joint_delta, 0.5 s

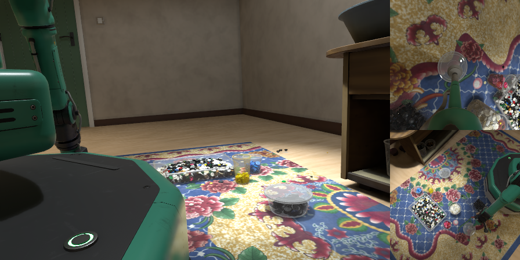R joints -48 61 3 98 1 -5 120, 425 400 63, 28 30 -91, 90 24 35, 0. Torso joints 38. Camera -2 -359 350, 81 57 -15, 57 -82 -7

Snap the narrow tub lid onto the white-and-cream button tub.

R502610469354507654492500
